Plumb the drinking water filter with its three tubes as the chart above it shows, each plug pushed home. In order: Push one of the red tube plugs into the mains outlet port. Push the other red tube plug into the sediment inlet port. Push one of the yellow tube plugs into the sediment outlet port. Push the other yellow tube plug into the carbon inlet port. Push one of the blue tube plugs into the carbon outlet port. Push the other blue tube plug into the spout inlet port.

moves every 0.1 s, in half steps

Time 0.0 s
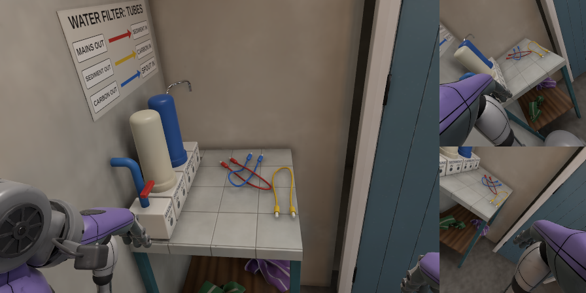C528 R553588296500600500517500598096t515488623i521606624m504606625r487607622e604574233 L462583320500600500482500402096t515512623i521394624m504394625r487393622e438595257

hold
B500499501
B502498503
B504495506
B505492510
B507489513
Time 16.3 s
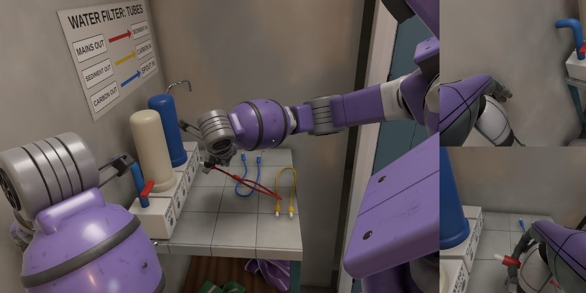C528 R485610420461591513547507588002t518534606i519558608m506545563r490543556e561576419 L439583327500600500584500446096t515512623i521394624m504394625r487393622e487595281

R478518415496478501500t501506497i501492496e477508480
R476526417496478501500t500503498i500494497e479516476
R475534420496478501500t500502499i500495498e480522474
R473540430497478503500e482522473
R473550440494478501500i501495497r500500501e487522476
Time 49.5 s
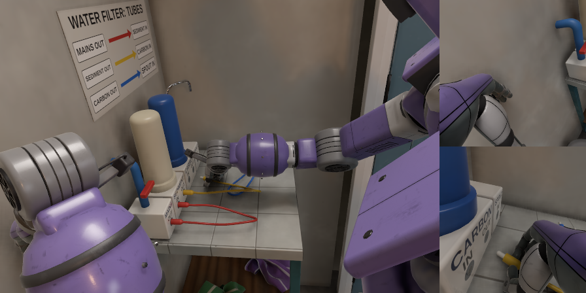C528 R480639449463592512530500596003t518533605i519559607m507544571r490541563e565594406 L439584327500600500584500446096t515512623i521394624m504394625r487393622e487595281

R507474496497496503500t500508497i501491496m500500497r500500497
R515466485495492503500t501507498m500500497
R517464472493488504500t501507498m500500497r500500497
R509480463489486504500m500500497r500501497e527502513
R494498462487486505500e513502505
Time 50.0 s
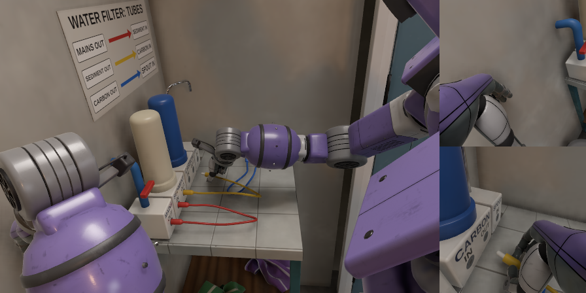C528 R482632442459591501520508598003t517533606i518559607m507544567r490541559e572594410 L439583327500600500584500446096t515512623i521394624m504394625r487393622e487595281

R480508476490488502500m500500497r500501497
R471510490492492502500
R473506500496496501500
R480502502m500501498r500501499
R484498501
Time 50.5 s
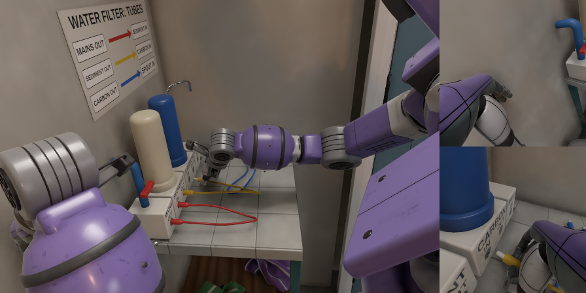C528 R476633440458591495515512598003t517534606i518559607m507544563r490543556e568594408 L439583327500600500584500446096t515512623i521394624m504394625r487393622e487595281

R488500502
hold
hold
hold
R496496493
R493494487
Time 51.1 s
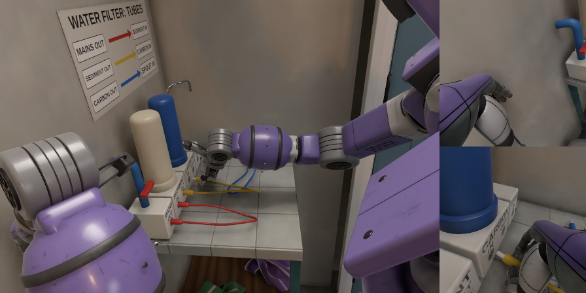C528 R475633440458591495515512598003t517534606i518559607m507545563r490543556e566594408 L439583327500600500584500446096t515512623i521394624m504394625r487393622e487595281

R492496490
R493498497
R494500501
R494500501
R494500501
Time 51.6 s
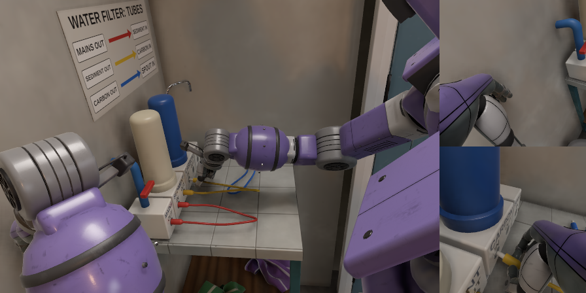C528 R473633438458591495515512598003t517534606i518559607m507545563r490543556e564593407 L439583327500600500584500446096t515512623i521394624m504394625r487393622e487595281

R495500503
R495500507
R496500511
R494500509
R493500508
